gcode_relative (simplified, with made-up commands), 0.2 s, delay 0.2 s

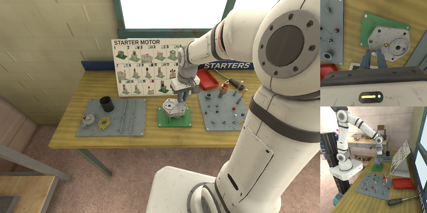R 441 167 107, 0 0 -100, -54 84 0, 16. Camera -3 167 605, 60 14 -79, 23 -97 0

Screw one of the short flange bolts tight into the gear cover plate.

G91 G1 X0.8 Y0.2 Z-1.2 A0.0 B0.0 C6.4 S24.0
